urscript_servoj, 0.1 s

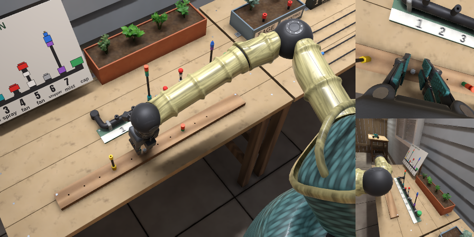R joints 97 13 78 109 78 78 -89, 636 171 51, 25 3 -97, 13 -99 0, 32. Torso joints 565. Camera -13 351 1159, 51 -25 -82, -44 -90 0
servoj([1.6952, 0.2354, 1.3679, 1.9101, 1.3652, 1.3659, -1.5585])
rq_move(182)
set_torso([0.565])

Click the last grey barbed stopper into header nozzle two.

servoj([1.6888, 0.2375, 1.3594, 1.9120, 1.3540, 1.3572, -1.5554])
